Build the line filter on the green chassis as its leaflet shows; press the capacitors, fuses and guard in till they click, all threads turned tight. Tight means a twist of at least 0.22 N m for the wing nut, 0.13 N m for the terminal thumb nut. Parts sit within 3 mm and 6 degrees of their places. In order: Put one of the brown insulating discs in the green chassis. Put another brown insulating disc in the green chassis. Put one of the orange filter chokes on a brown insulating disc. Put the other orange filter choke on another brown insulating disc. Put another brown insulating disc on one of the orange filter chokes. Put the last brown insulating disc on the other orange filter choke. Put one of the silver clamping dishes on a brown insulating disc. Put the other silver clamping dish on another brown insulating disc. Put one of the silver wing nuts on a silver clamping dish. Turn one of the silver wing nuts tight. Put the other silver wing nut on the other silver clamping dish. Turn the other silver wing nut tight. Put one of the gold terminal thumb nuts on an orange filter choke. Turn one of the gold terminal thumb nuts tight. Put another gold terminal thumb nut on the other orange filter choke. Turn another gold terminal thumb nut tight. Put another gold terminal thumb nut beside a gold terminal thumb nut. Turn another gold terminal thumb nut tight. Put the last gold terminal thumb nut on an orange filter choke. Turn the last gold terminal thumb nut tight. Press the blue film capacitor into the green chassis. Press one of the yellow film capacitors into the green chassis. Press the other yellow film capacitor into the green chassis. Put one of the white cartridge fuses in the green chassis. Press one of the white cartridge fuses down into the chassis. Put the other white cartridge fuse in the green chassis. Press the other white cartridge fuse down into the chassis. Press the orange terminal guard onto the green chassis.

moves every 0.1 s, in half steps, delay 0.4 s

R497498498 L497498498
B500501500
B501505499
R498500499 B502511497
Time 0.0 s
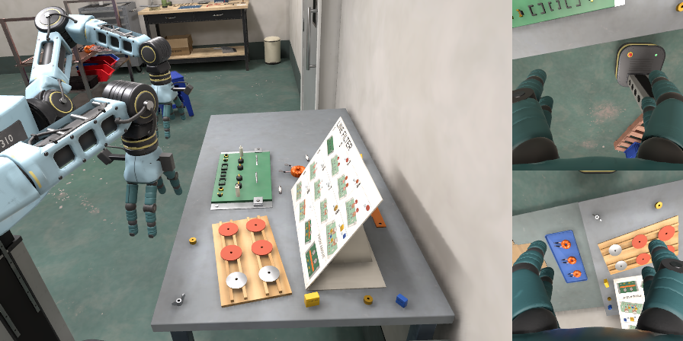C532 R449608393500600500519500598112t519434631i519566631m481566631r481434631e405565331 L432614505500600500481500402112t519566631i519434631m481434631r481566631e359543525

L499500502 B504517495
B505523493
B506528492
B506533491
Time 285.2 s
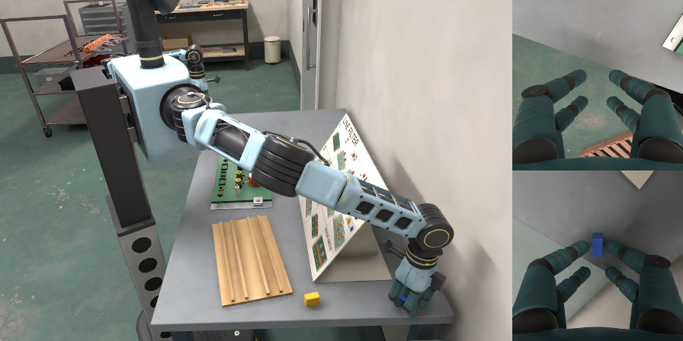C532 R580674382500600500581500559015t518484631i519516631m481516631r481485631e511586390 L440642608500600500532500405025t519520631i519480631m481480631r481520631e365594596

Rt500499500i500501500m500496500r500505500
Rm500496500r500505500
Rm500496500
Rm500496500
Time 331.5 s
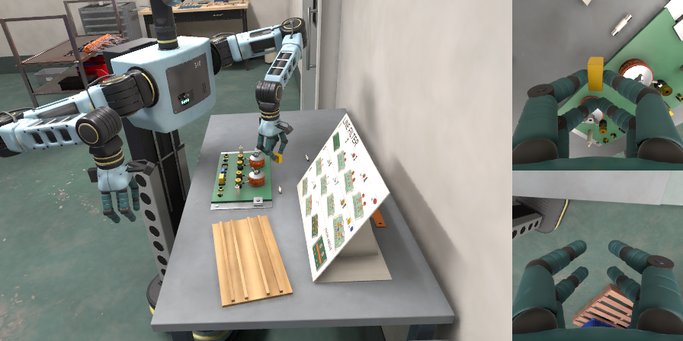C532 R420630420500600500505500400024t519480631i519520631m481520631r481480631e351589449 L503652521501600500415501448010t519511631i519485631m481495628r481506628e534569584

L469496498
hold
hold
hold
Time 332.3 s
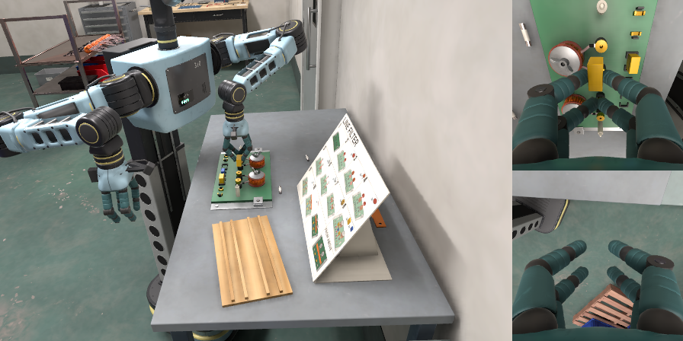C532 R420630420500600500505500400024t519480631i519520631m481520631r481480631e351589449 L481650517500600501400500503010t519511631i519485631m481495628r481506628e531568568

Lt500487495i500525487 B456525504
B451528505
B452527505
B459523504
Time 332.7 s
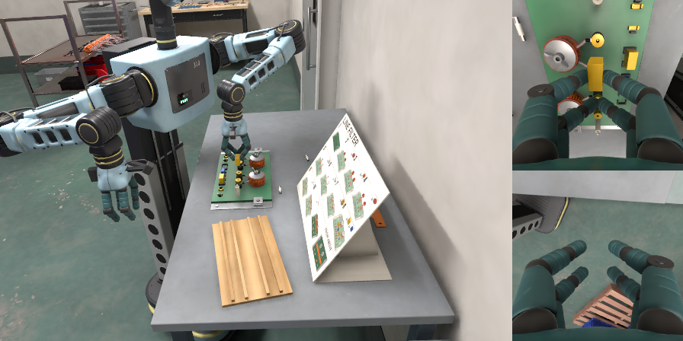C532 R417631426500600500506500400024t519480631i519520631m481520631r481480631e347589457 L478650523500600501400500502010t519511631i519485631m481495628r481506628e527568576

B472515503
Lt500485494 B487507502
hold
hold
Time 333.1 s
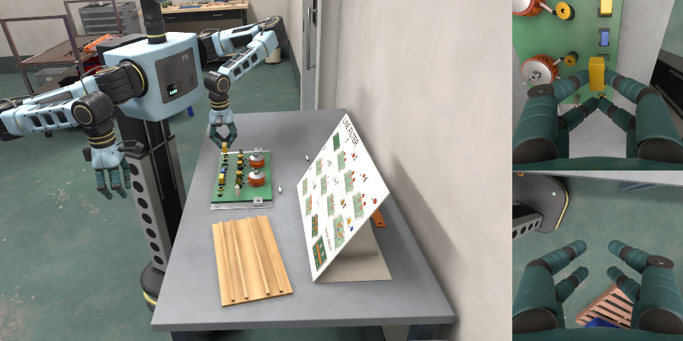C532 R406629447501600499507499400024t519480631i519520631m481520631r481480631e337589474 L465649545500600500400500501010t519512631i519486631m481495628r481506628e515568596

hold
hold
hold
hold
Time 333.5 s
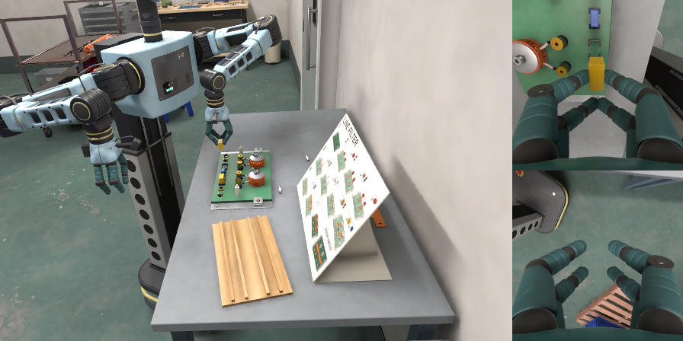C532 R405630449500600500508500400024t519480631i519520631m481520631r481480631e335589477 L464650547500600501400500501010t519512631i519486631m481495628r481506628e513568600

hold
hold
L501520503
L501542505
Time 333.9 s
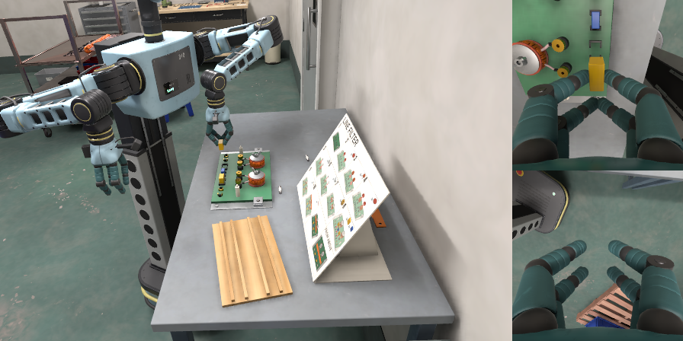C532 R405630449501600500507500400024t519480631i519520631m481520631r481480631e335589477 L464649547500600501400500501010t519512631i519486631m481495628r481506628e513568600

L503570506
L504584505
L505574503
L502554504
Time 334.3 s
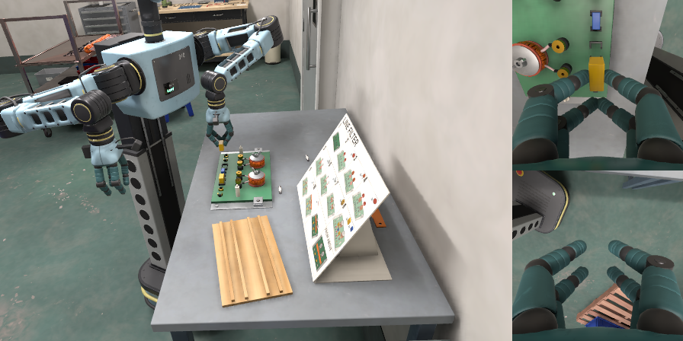C532 R405630449500600500507500400024t519480631i519520631m481520631r481480631e335589477 L464652547500600501400500501010t519512631i519486631m481495628r481506628e513570599

L501528503
hold
hold
hold
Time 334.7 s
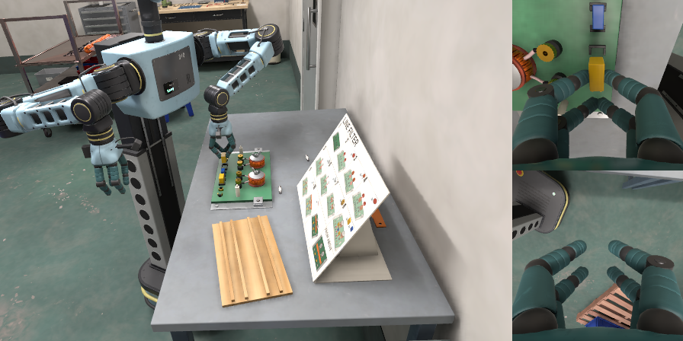C532 R405630449500600500507500400024t519480631i519520631m481520631r481480631e335589477 L465665547500600501400500501010t519512631i519486631m481495628r481506628e513577596

L499500497500502500500
L498502492
L495504492
L498506496
L497506501
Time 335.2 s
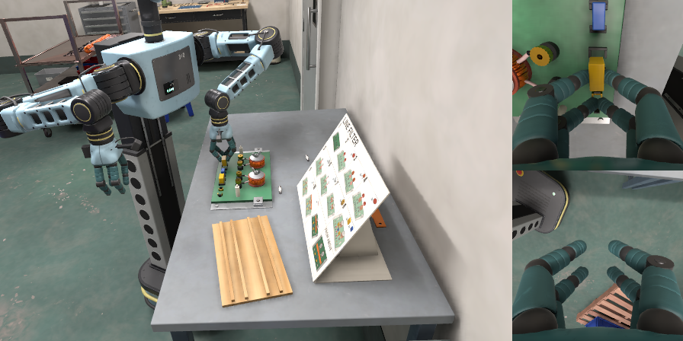C532 R405630449500600500507500400024t519480631i519520631m481520631r481480631e335589477 L465667547500600501400500501010t519512631i519486631m481495628r481506628e513578596

hold
L498504503
hold
hold
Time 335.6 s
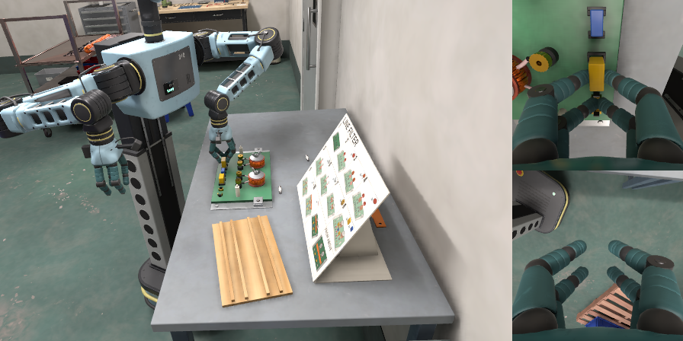C532 R405630449500600500507500400024t519480631i519520631m481520631r481480631e335589477 L465668546500600501400500502010t519512631i519486631m481495628r481506628e512579595

L501502503
hold
hold
L499504502
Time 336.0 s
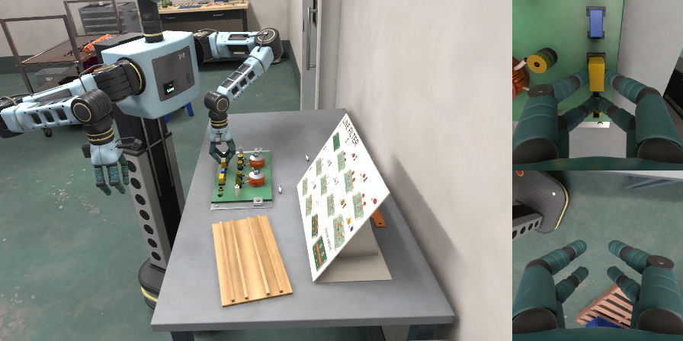C532 R405630449500600500507500400024t519480631i519520631m481520631r481480631e335589477 L465668546500600501400500502010t519512631i519486631m481495628r481506628e512579594

L499508502
L499512502
L501516503
L501518503
L501518503
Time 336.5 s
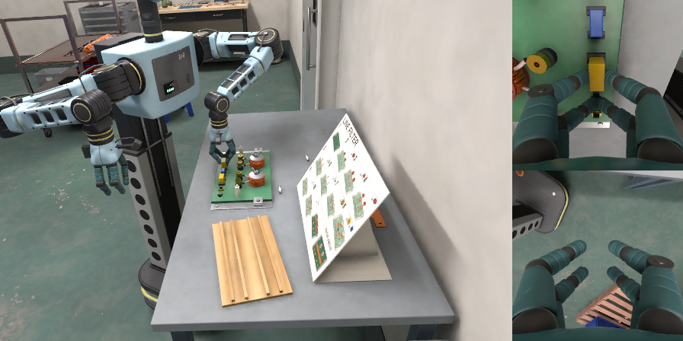C532 R405630449500600500507500400024t519480631i519520631m481520631r481480631e335589477 L465668546500600501400500502010t519512631i519486631m481495628r481506628e512579594

hold
hold
L499504502t500488495i500518493m500510495r500490495
L499500502t500496498i500506498m500504498r500496498
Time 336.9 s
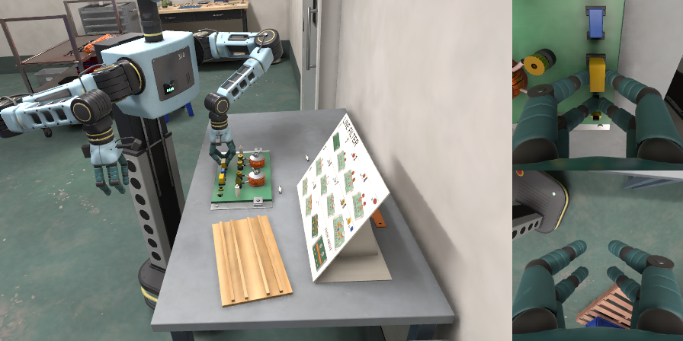C532 R405630449501600500507500400024t519480631i519520631m481520631r481480631e335589477 L465670546500600500400500502010t519512631i519486630m481495628r481506628e512580594

L499498502t500501500i500499500m500499500r500501500
L501494503t500501500
L504472505500498500500t500503500i500498500m500498500r500503500
L516450512500490500500t500506500i500496500m500495500r500505500
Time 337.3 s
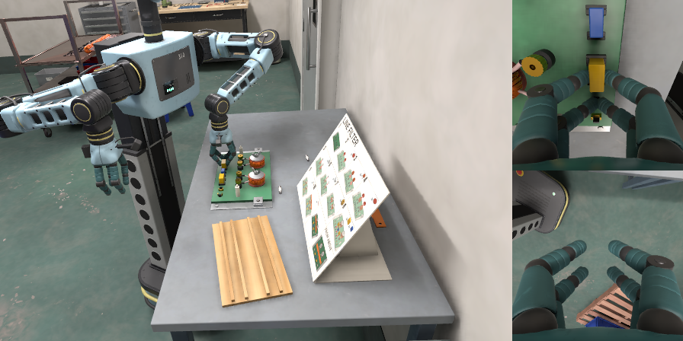C532 R405630449500600500508500400024t519480631i519520631m481520631r481480631e335589477 L465670546500600500400500502010t519512631i519485630m481495628r481506628e512580594

L552436533500464500500t500519499i500483500m500480502r500519502
L593438559500436500500t500521499m500477503r500522503e521454619
L628458578500414500500t500513500i500489500m500481502r500518502
L649478583501402498500t500503500
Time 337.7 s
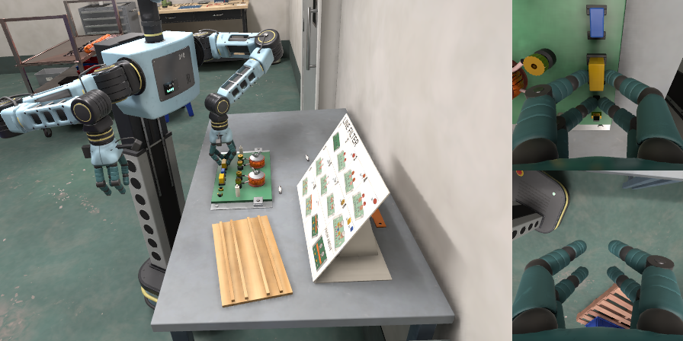C532 R405630449500600500507500400024t519480631i519520631m481520631r481480631e335589477 L465668546500600501400500501016t519515632i519483631m481492628r481509628e513578596

L661492569501394498500m500495500r500505500
L669498548501390498500m500497500
L674500516501388498500e493506547
L675502491502390497500e501506503
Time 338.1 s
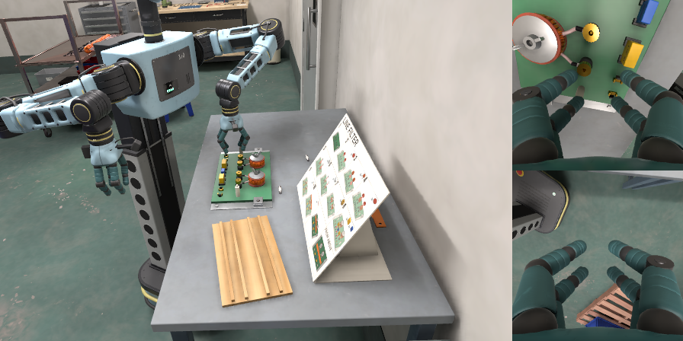C532 R405630449501600500507500400024t519480631i519520631m481520631r481480631e335589477 L481658555500600500406500465051t519535631i519468631m481471631r481529631e516572619

L674502468502392497500e507506465
L664506457502400497500
L629520462499420497500
L588530473499446497500
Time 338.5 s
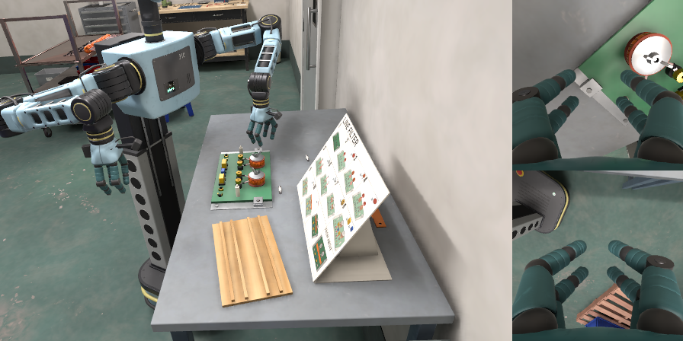C532 R405630449501600500507500400024t519480631i519520631m481520631r481480631e335589477 L510658562499600500446499416050t519533631i519468631m481467631r481532631e515573632

L547526488500470496500
hold
hold
L499502502
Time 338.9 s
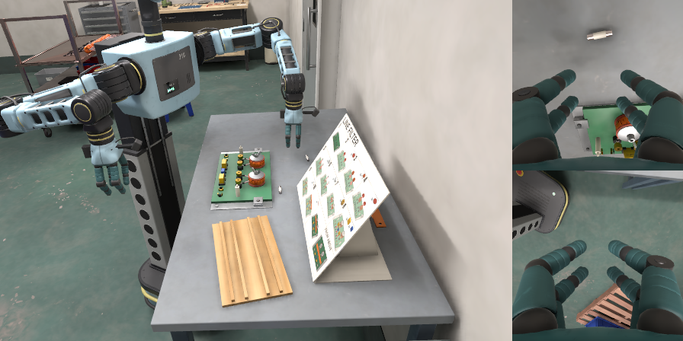C532 R405630449500600500508500400024t519480631i519520631m481520631r481480631e335589477 L535660555498600501497501400050t519533631i519468631m481467631r481532631e516577622

L499502502498500499500
hold
hold
L500516504
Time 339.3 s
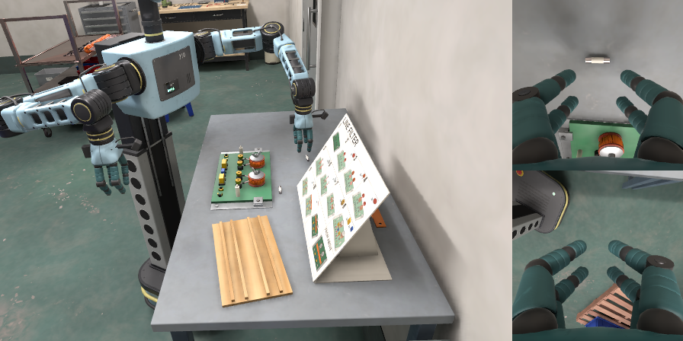C532 R405630449500600500507500400024t519480631i519520631m481520631r481480631e335589477 L539663554500600501506501400050t519533631i519468631m481467631r481532631e517578620

L500536504
L500558504500502500500
L501566503
L501556503
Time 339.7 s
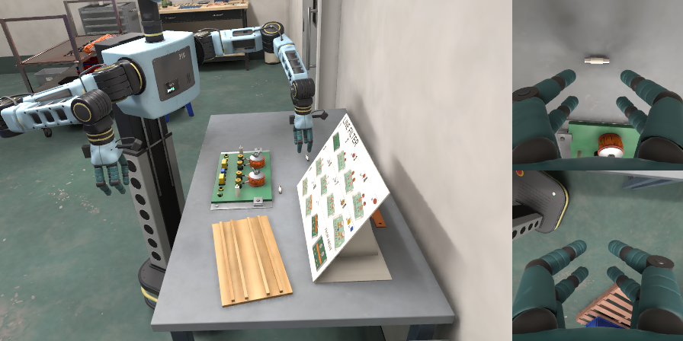C532 R405630449500600500507500400024t519480631i519520631m481520631r481480631e335589477 L540663554500600501506501400050t519533631i519468631m481467631r481532631e517578620

L501538503
L498518503
hold
hold
